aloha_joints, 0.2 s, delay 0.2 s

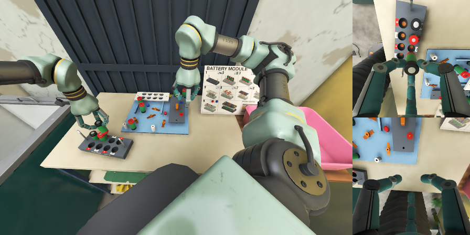R joints 106 66 -86 120 -121 129 -15, 391 -334 1063, 0 0 -100, -91 -42 0, 47, tips 0 -31 146, 27 16 146, -27 16 146. L joints 116 4 -129 73 -73 78 21, 562 19 994, 0 0 -100, 99 -16 0, 26, tips 0 22 145, 18 -9 145, -18 -10 145. Torso joints 358. Base. Head -37 47. Camera 89 -51 1392, 54 -41 -73, -60 -80 0
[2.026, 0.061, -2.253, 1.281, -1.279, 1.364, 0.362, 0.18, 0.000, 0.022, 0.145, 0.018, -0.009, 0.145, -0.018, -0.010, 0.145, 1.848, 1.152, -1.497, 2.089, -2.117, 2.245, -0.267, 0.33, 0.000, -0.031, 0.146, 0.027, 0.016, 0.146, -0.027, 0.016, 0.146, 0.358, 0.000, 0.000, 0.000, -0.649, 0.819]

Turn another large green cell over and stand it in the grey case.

[1.912, 0.064, -2.267, 1.315, -1.350, 1.231, 0.477, 0.07, 0.000, 0.006, 0.138, 0.000, 0.003, 0.135, -0.001, 0.002, 0.135, 1.849, 1.153, -1.497, 2.089, -2.117, 2.246, -0.268, 0.33, 0.000, -0.032, 0.146, 0.028, 0.016, 0.146, -0.027, 0.016, 0.146, 0.358, 0.000, 0.000, 0.000, -0.647, 0.818]
